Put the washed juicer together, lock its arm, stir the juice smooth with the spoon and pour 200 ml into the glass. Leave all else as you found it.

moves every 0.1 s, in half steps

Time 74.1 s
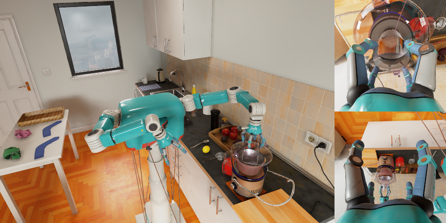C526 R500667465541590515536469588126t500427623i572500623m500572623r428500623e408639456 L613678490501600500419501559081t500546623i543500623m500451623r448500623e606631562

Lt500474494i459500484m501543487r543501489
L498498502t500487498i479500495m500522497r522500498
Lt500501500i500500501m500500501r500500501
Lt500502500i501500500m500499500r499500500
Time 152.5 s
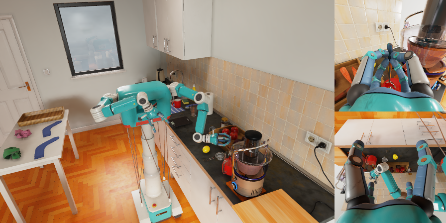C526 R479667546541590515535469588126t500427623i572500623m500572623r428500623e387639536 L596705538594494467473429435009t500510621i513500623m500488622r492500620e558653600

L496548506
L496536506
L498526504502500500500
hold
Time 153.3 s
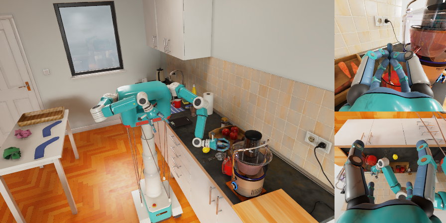C526 R479667546541590515535469588126t500427623i572500623m500572623r428500623e387639536 L595715539594495467474430434009t500510621i513500623m500488622r492500620e556660600

hold
hold
L492500498496498504500
L488502493494498506500
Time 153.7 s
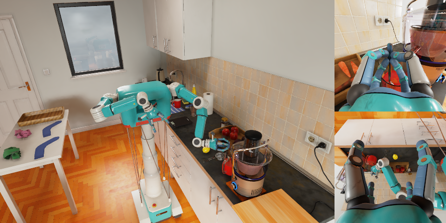C526 R479667546541590515535469588126t500427623i572500623m500572623r428500623e387639536 L595715538595496468475429435009t500510621i513500623m500488622r492500620e556661599

L489500487492500504500
L497498482492500502500
L505500482494500498500
L511500485494500494500
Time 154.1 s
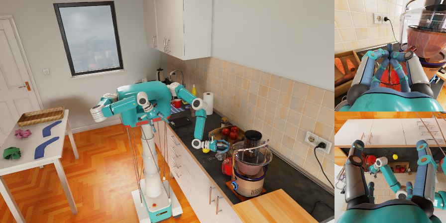C526 R479667546541590515535469588126t500427623i572500623m500572623r428500623e387639536 L594715534595496468476425438009t500510621i513500623m500488622r492500620e553663598

L518498493496500492500
L518498499500500492500
L516496507504500492500
L515496515506500492500
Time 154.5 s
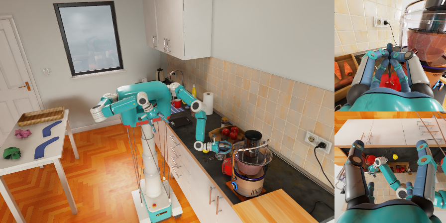C526 R479667546541590515535469588126t500427623i572500623m500572623r428500623e387639536 L598716533594490468472426439009t500510621i513500623m500488622r492500620e552667598

L509498521506500494500
L501496524508500498500
L493494520506500502500
L487494519504500506500
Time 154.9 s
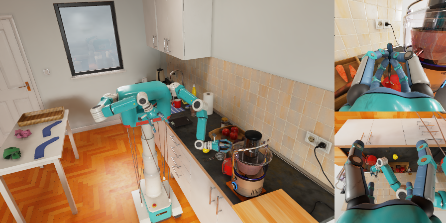C526 R479667546541590515535469588126t500427623i572500623m500572623r428500623e387639536 L599716538594490468470430435009t500510621i513500623m500488622r492500620e555664600

L481496513502500508500e502476498
L478494505500500508500e498484494
L480494495498500508500e498494496
L485496489494498508500e494498496
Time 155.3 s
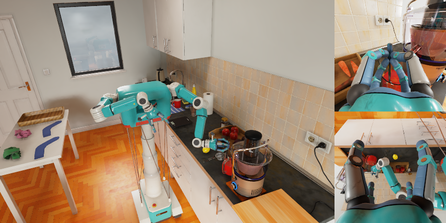C526 R479667546541590515535469588126t500427623i572500623m500572623r428500623e387640536 L594715539594496467475429435009t500510621i513500623m500488622r492500620e555661599

L493496484492498504500
L497498482492500500500
L503500482494500498500
L511498485494500496500
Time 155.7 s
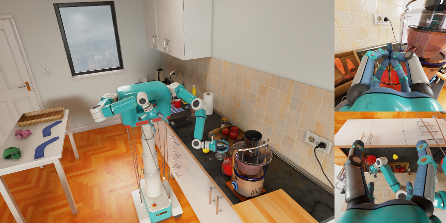C526 R479667546541590515535469588126t500427623i572500623m500572623r428500623e387640536 L594715534595496468476425438009t500510621i513500623m500488622r492500620e552663598

L518498493496500492500
L518498499499502490500
L516498507504502492500
L515498515506500494500
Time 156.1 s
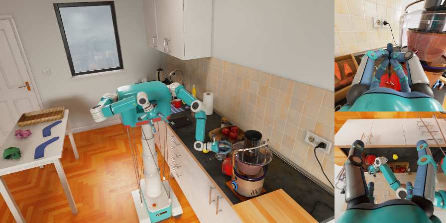C526 R479667546541590515535469588126t500427623i572500623m500572623r428500623e387640536 L598716534594490468471426439009t500510621i513500623m500488622r492500620e552666598

L509496521506500496500
L501494524506500498500
L493494520506500502500
L487496517506498504500
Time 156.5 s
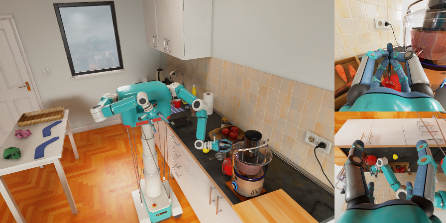C526 R479667546541590515535469588126t500427623i572500623m500572623r428500623e387640536 L599716538594491467470430436009t500510621i513500623m500488622r492500620e555664599

L481494511504498506500
L478494505500500508500
L480494497497500510500
L485496491494500508500
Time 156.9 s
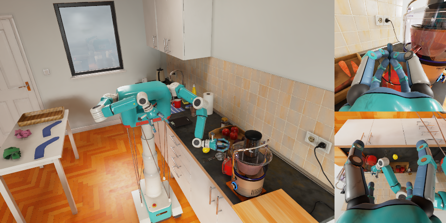C526 R479667546541590515535469588126t500427623i572500623m500572623r428500623e387640536 L594715539595496468475428435009t500510621i513500623m500488622r492500620e555661599

L491496485492500504500
L497498482492500500500
L505500482494500498500
L511500485494500496500
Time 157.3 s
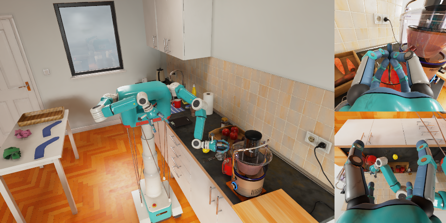C526 R479667546541590515535469588126t500427623i572500623m500572623r428500623e387640536 L594715535595496468476425438009t500510621i513500623m500488622r492500620e553663598

L518498493496500492500
L518498499499500490500
L516498507504500492500
L515498515506500494500
